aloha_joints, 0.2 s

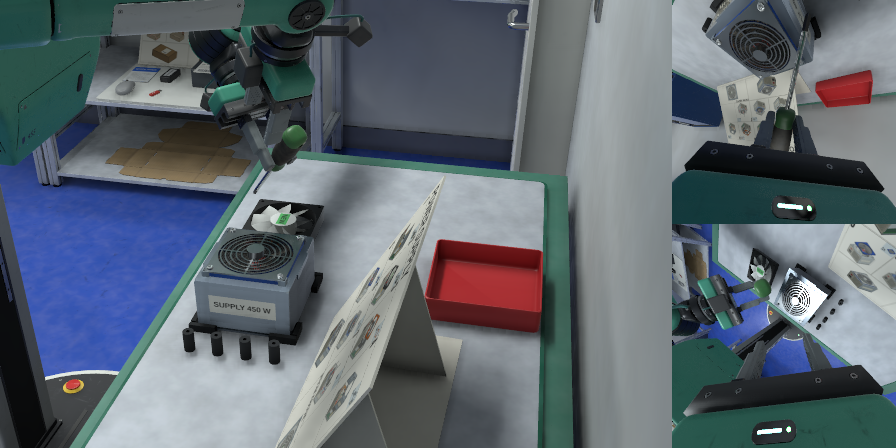R joints 128 43 -122 92 -35 85 -3, 553 -210 363, -31 36 -88, 57 -67 -48, 55. L joints 93 24 -96 122 47 -64 70, 527 -74 234, 54 -47 -70, 65 76 0, 27. Torso joints 675. Base. Camera 859 -1146 795, -19 84 -52, 98 22 0
[1.627, 0.414, -1.667, 2.134, 0.828, -1.110, 1.227, 0.25, 2.226, 0.745, -2.135, 1.603, -0.609, 1.492, -0.047, 0.50, 0.675, 0.000, 0.000, 0.000]

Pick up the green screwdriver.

[1.573, 0.414, -1.656, 2.170, 0.653, -1.032, 1.229, 0.00, 2.205, 0.690, -2.126, 1.631, -0.599, 1.421, -0.005, 0.50, 0.681, 0.000, 0.000, 0.000]
